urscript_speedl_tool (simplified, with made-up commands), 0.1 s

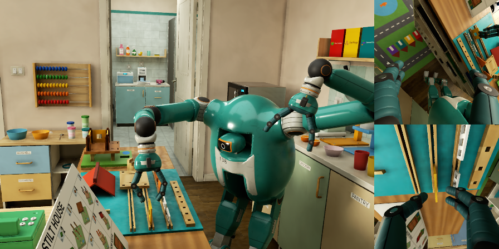R -109 478 1045, 10 97 -24, 98 -5 21, 35, tips 0 -26 146, 12 25 147, -12 25 147. L 335 262 1053, -37 92 -10, -85 -29 44, 126, tips 0 75 145, 12 -73 147, -12 -73 147. Base. Camera 578, 1 21 98, 100 -3 0

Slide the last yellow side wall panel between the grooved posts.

right: speedl(in_tool([0.018, -0.004, 0.067, 0.00, 0.00, 0.00]), a=5)
right: rq_move(207)
right: set_thumb([0.000, 0.000, 0.000])
right: set_index([0.000, 0.000, 0.000])
right: set_middle([0.000, 0.000, 0.000])
left: speedl(in_tool([0.000, 0.000, 0.000, 0.00, 0.00, 0.00]), a=5)
left: rq_move(0)
left: set_thumb([0.000, 0.000, 0.000])
left: set_index([0.000, 0.000, 0.000])
left: set_middle([0.000, 0.000, 0.000])
set_base([0.000, 0.000, 0.00])
